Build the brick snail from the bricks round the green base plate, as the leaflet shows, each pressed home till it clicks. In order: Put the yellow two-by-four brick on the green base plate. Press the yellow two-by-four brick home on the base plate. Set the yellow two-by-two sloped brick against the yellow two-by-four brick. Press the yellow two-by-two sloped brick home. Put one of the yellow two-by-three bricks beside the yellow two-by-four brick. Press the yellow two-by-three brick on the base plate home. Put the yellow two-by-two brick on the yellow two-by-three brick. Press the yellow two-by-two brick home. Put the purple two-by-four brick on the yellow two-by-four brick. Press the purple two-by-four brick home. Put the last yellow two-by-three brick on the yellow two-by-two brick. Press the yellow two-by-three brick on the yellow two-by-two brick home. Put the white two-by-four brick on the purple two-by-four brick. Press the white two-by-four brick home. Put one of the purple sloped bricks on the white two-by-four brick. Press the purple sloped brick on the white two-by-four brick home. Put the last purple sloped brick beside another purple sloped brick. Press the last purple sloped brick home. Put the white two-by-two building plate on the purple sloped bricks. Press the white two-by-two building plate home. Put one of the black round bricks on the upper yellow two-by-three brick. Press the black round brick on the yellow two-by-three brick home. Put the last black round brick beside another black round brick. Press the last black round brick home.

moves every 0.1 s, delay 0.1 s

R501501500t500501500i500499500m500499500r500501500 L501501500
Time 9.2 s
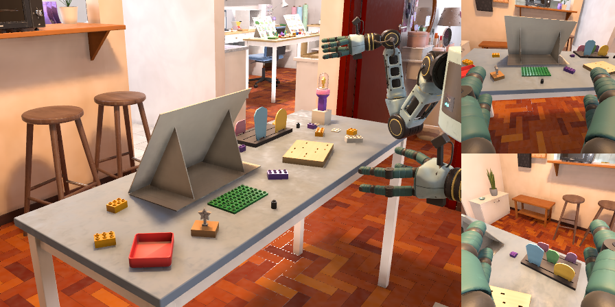C519 R586545668403516519518495598112t519434631i519566631m481566631r481434631e657611644 L579583466433508574574492567112t519566631i519434631m481434631r481566631e666620466

R501488500t500512500i500488500m500488500r500512500
R501469500500499500500
R502455499t500511500i500489500m500489500r500511500
R502453499500500500500t500511499i500490499m500490499r500510499
R502464499t500511500i500490500m500490500r500511500
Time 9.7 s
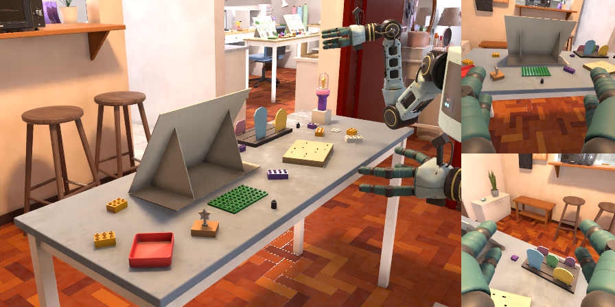C519 R586535669403516518518495598090t519447631i519553632m481553632r481447632e654604652 L579583466433508574574492567112t519566631i519434631m481434631r481566631e666620466

R502479499t500511500i500489500m500489500r500511500
Rt500505500i500490500m500490500r500510500
Rt500505500i500496500m500496500r500504500 L501501499
Ri500496500m500496500r500504500
Rt500505500i500494500m500494500r500506500
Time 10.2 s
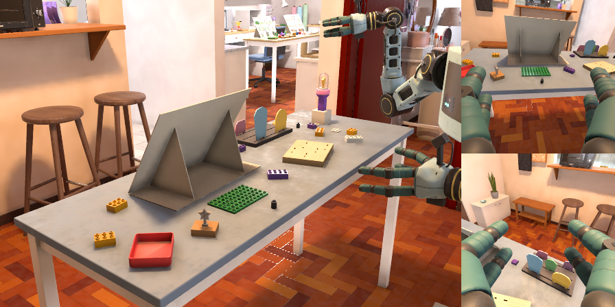C519 R586528668403516519518495598065t519460631i519541631m481541631r481459631e652595659 L579583466433508574574492567112t519566631i519434631m481434631r481566631e666620466

Rt500511499i500483498m500483498r500517498
Rt500504499i500495499m500495499r500505499
R502501499t500497500i500504500m500504500r500496500
hold
hold
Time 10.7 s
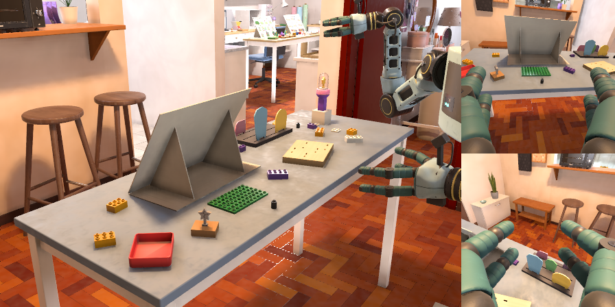C519 R587528668403516519518495598054t519464631i519535631m481535631r481465631e652596659 L579583466433508574574492567112t519566631i519434631m481434631r481566631e666620466

Rt500498500i500502500m500502500
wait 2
R501501499
R499501496500499501500
R495499488499495502500
R489497477497489503500
R484494463494482505500
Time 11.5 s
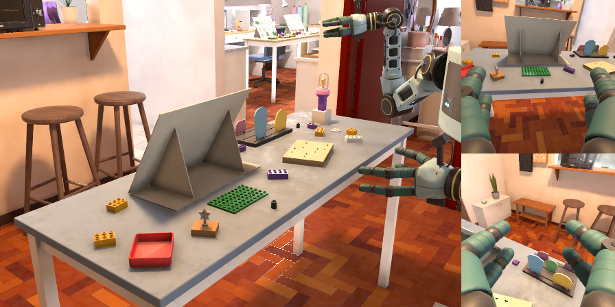C519 R586528667403516517517495598061t519461631i519538631m481538631r481462631e652596659 L579583466433508574574492567112t519566631i519434631m481434631r481566631e666620466

R480492448490476506500e492493503
R479490434486469506500e492493503
R482487421481462506500e490492503
R489484410476456505500e487493502
R499480403469451502500e486493502
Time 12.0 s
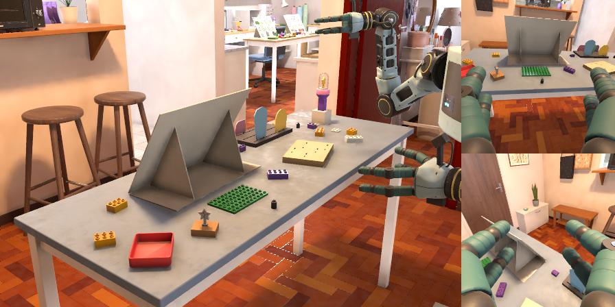C519 R578524644402508481482510598061t519461631i519538631m481538631r481461631e649595659 L579583466433508574574492567112t519566631i519434631m481434631r481566631e666620466

R511476401462446498500e484492500
R523471406456443491500e483493499
R531465417450441483500e482493499
R534459434445439474500e481492498
R527456453441439463500e481492498
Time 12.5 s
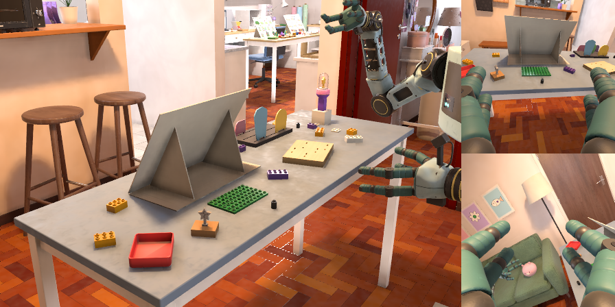C519 R583512603441484421428555542061t519461631i519538631m481538631r481461631e643593659 L579583466433508574574492567112t519566631i519434631m481434631r481566631e666620466

R512456472440440452500e480492497
R488462487440442440500e480492496
R461476494442444430500e480492495
R437495493445444417500e479492494
R422517480447437404500e476491492
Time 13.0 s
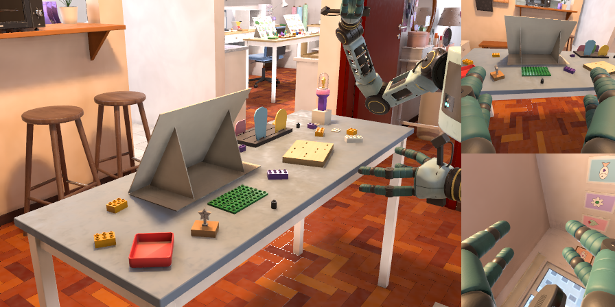C519 R586494590482436425495576436061t519461631i519538631m481538631r481461631e636590657 L579583466433508574574492567112t519566631i519434631m481434631r481566631e666620466

R418541459447430392500
R424568435448428384500
R441595414453433379500e471485488
R468607407461442380500e472480490
R496592417470455389500e472470495
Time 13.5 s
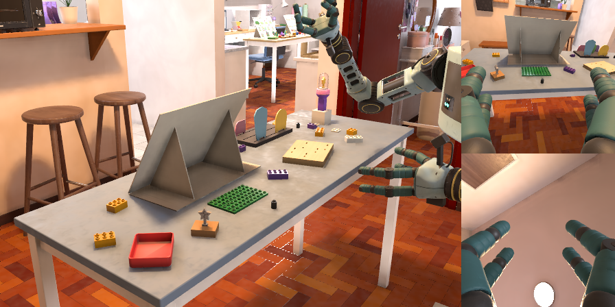C519 R553511572443446438579442478061t519461631i519538631m481538631r481461631e626588652 L579583465433508574574492567112t519566631i519434631m481434631r481566631e666620466

R517564438478469403500e473460500
R529540458485480415500e476451504
R535529473490489423500e480451503
R539525482494496430500e484453502
R540523489498501436500e487457501
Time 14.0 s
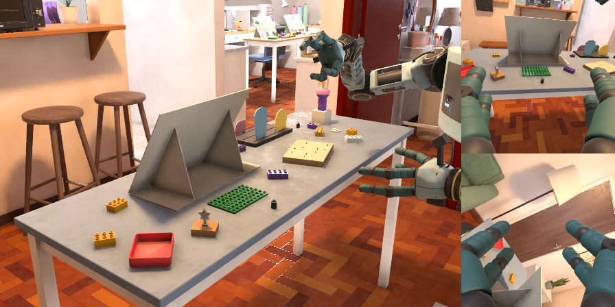C519 R557539546444508418454414522061t519461631i519538631m481538631r481461631e617575651 L579583465433508574574492567112t519566631i519434631m481434631r481566631e666620466

R540522496502505443500e490460500
R538520501504507450500e492465498
R535517504506509457500e494470499
R531514506506509464500e496473499
R526511507506509471500e497475499
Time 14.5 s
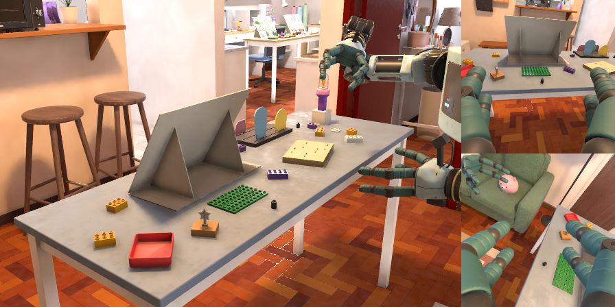C519 R573549544462548421408473528061t519461631i519538631m481538631r481461631e613561651 L579583465433508574574492567112t519566631i519434631m481434631r481566631e666620466

R520509507506507478500
R514506505504505486500
R509504503503503492500
hold
hold
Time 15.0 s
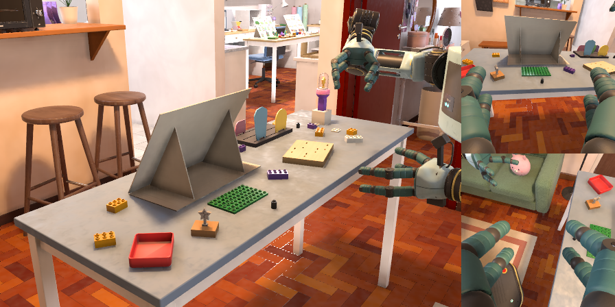C519 R581553546472564428407499536061t519461631i519538631m481538631r481461631e613555652 L579583465433508574574492567112t519566631i519434631m481434631r481566631e666620466

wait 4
R501500501
hold
hold
hold
R489519493496501503500
R477537485492501506500
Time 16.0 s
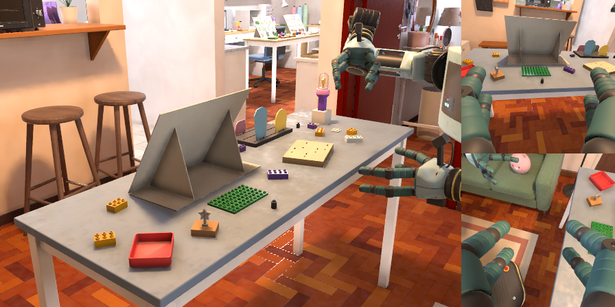C519 R581553546472564429407500537061t519461631i519538631m481538631r481461631e613554651 L579583465433508574574492567112t519566631i519434631m481434631r481566631e666620466

R467551481489503508500
R464556482488504510500
R464558486487506511500
R465559490487508512500e509536498
R467558496488510513500
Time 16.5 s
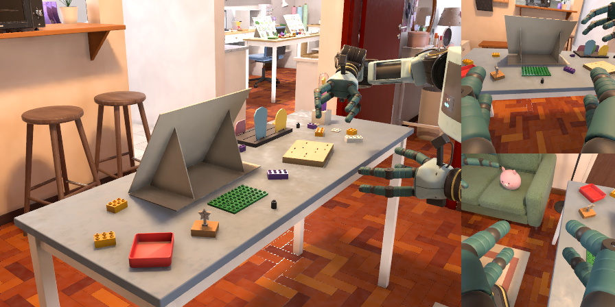C519 R567573539462549422409495542061t519461631i519538631m481538631r481461631e614567651 L579583465433508574574492567112t519566631i519434631m481434631r481566631e666620466

R470556502489512513500
R474552509490514513500
R478548515491515512500
R482543523493517511500
R485540529494519510500
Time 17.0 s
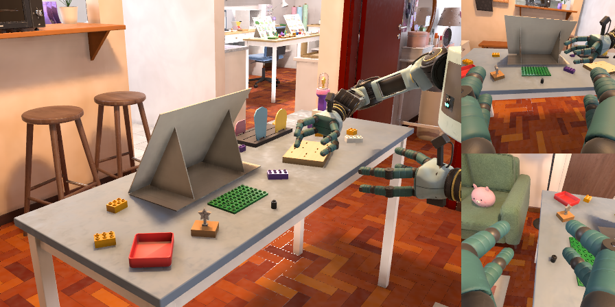C519 R554594541441529425420488558061t519461631i519538631m481538631r481461631e622585650 L579583465433508574574492567112t519566631i519434631m481434631r481566631e666620466

R489536536495522509500
R492533541496523509500
R496528547498525507500e554540487
R500524550499525506500e554533486
R503520552499526505500e553527485
